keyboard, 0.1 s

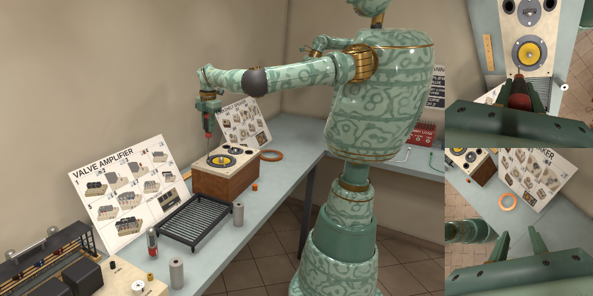R 447 341 1750, -41 89 -18, -39 1 92, 40. L -57 436 1216, -1 100 0, 67 1 -74, 29. Base. Camera 735, 0 40 92, 100 0 0

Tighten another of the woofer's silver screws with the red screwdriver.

L> d1 f2 x28
